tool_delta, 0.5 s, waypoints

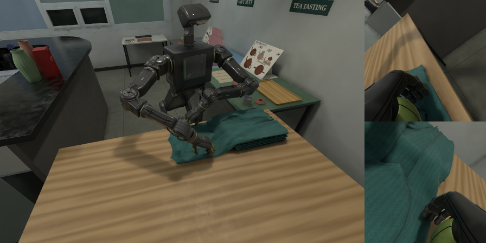R 85 652 561, 0 100 0, 98 -1 21, 45, tips 15 17 125, 21 77 125, 4 77 125, -12 77 121, -28 79 109. L 40 652 777, 1 100 0, 96 0 28, 46, tips 15 -16 124, 21 -77 126, 4 -77 125, -13 -77 122, -28 -79 110. Base. Camera 1488, -2 63 78, 100 3 0

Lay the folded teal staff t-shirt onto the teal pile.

R499500512500500500501t500501500i500500500m500500500r500500500l500500500 L500500512500500500499i500500500m500500500r500500500l500500500 B500500500
